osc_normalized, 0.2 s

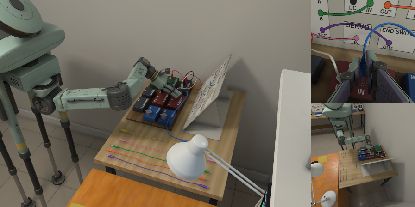R 619 517 94, 73 29 -61, 38 -92 2, 9. Base. Camera 1243 -664 1059, -43 66 -61, 84 54 0

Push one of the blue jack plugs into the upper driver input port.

[-0.007, 0.001, -0.025, 0.000, 0.000, 0.000, 1.00, 0.000, 0.000, 0.000]
